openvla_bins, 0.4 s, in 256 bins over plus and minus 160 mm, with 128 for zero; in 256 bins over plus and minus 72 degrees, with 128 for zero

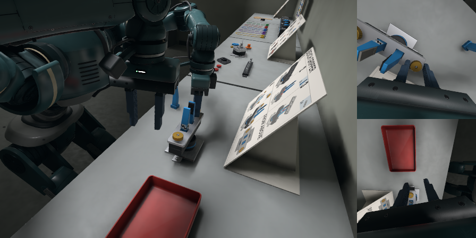R -63 2 427, -7 84 53, -98 -15 11, 38. L 54 -30 673, -6 84 53, 7 -53 85, 35. Base. Camera 428, 7 -84 -54

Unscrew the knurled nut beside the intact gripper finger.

128 128 128 128 128 128 88 128 128 128 126 148 141 0 128 128 128
